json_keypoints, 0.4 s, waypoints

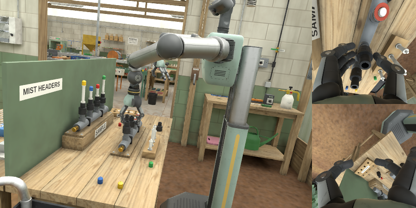R 436 -400 283, 1 0 -100, -78 62 0, 47, tips 0 -33 129, 23 103 129, 0 31 130, -23 103 129. L 472 283 116, 0 0 -100, -97 -25 0, 44, tips 0 32 145, 23 -29 146, 0 -30 146, -23 -30 146. Base. Camera 238 1387 483, 10 -97 -22, -98 -13 12
{"right": {"points": [435.2, -400.7, 403.1, 462.0, -421.3, 283.2, 409.6, -379.6, 283.0], "thumb": [0.0, -33.5, 128.9], "index": [23.0, 102.8, 129.0], "middle": [0.0, 31.2, 130.5], "ring": [-23.0, 102.7, 128.9]}, "left": {"points": [472.1, 283.5, 236.4, 440.8, 275.5, 116.5, 502.7, 291.2, 116.3], "thumb": [0.0, 31.9, 144.6], "index": [23.0, -29.5, 146.2], "middle": [0.0, -29.6, 146.5], "ring": [-23.0, -29.6, 146.3]}, "base": [0.0, 0.0, 0.000]}

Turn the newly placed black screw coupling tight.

{"right": {"points": [435.4, -401.2, 402.8, 462.2, -421.7, 282.8, 409.8, -380.1, 282.7], "thumb": [0.0, -33.4, 128.9], "index": [23.0, 102.8, 128.9], "middle": [0.0, 31.3, 130.4], "ring": [-23.0, 102.8, 128.8]}, "left": {"points": [468.2, 282.6, 236.6, 447.8, 280.9, 116.7, 487.4, 284.3, 116.5], "thumb": [0.0, 12.3, 139.8], "index": [23.0, -17.9, 144.3], "middle": [0.0, -17.5, 143.8], "ring": [-23.0, -17.8, 144.4]}, "base": [-0.2, -0.3, 0.000]}
